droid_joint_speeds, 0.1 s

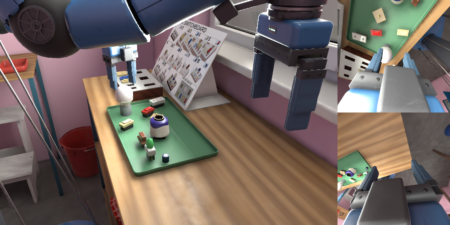R joints 9 26 89 0 -114 -9, 569 -295 279, 0 0 -100, 0 -100 0, 94. L joints -5 -15 114 -1 -99 -52, 342 193 146, 0 1 -100, -84 -54 -1, 59. Torso joints 831. Base. Camera 356 -625 457, 14 87 -46, 99 -17 -2

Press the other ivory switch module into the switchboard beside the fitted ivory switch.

[0.00, 0.00, 0.01, 0.00, 0.00, 0.00, 0.00, -0.48, 0.07, -0.67, 0.00, 0.59, 0.65, 0.38, 0.000, 0.000, 0.000, 0.00]
